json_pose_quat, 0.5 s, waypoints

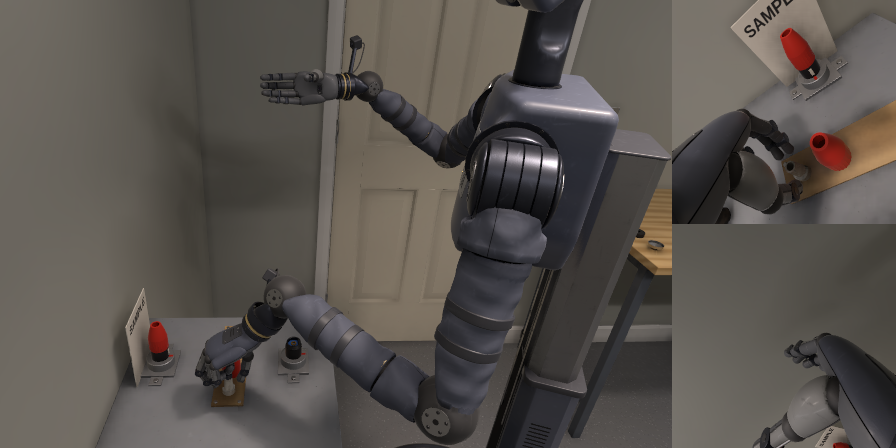R 542 -177 517, 27 95 17, 95 -23 -20, 96, tips 15 -12 123, 21 106 124, 4 106 125, -13 107 122, -28 104 102. L 484 248 47, 0 0 -100, -90 -44 0, 31, tips 15 -24 124, 23 -70 126, 6 -70 125, -10 -40 66, -22 -39 59. Base. Camera 144 831 741, 22 -85 -47, -96 -28 6
{"right": {"position": [0.542, -0.177, 0.517], "rotation": [0.521, -0.550, -0.336, -0.560], "gripper": 0.096, "thumb": [0.015, -0.012, 0.123], "index": [0.021, 0.106, 0.124], "middle": [0.004, 0.106, 0.125], "ring": [-0.013, 0.107, 0.122], "little": [-0.028, 0.104, 0.102]}, "left": {"position": [0.484, 0.248, 0.047], "rotation": [0.000, 0.848, -0.529, 0.002], "gripper": 0.031, "thumb": [0.015, -0.024, 0.124], "index": [0.023, -0.070, 0.126], "middle": [0.006, -0.070, 0.125], "ring": [-0.010, -0.040, 0.066], "little": [-0.022, -0.039, 0.059]}, "base": [0.000, 0.000, 0.000]}

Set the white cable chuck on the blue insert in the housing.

{"left": {"position": [0.485, 0.248, 0.039], "rotation": [0.000, 0.848, -0.530, 0.002], "gripper": 0.023, "thumb": [0.015, -0.028, 0.124], "index": [0.023, -0.064, 0.126], "middle": [0.006, -0.066, 0.125], "little": [-0.021, -0.039, 0.059]}}
